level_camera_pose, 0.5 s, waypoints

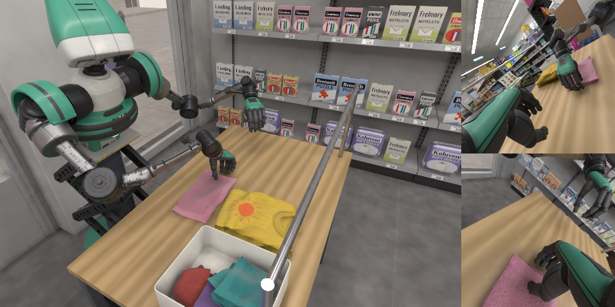R -54 647 850, -2 100 -5, 44 5 90, 37, tips 15 21 124, 21 73 126, 4 73 126, -13 73 121, -27 75 109. L 80 549 1031, 4 91 -41, -12 42 90, 32, tips 15 -23 124, 21 -70 125, 4 -71 125, -12 -72 121, -28 -73 109. Base. Camera 666, -1 55 84, 100 2 0
R487662463498600495544505590037t500500500i500500500m500500500r500500500l500500500 L520637508504591459488542590032t500500500i500500500m500500500r500500500l500500500 B500500500

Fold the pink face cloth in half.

R486662462498600495544505589029t500506499i500496499m500497499r500494500l500494500
